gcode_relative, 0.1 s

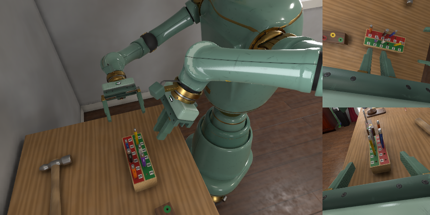R 536 149 120, -4 92 -39, 100 4 0, 105. L 462 320 197, 49 2 -87, 3 -100 0, 19. Camera 540 654 620, -17 -69 -70, -96 28 -4

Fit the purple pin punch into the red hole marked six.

T1 G91 G1 X0.4 Y0.3 Z-9.1
T2 G91 G1 X0.4 Y0.3 Z-8.9 A-0.2 B-0.1 C-0.2 S18.7
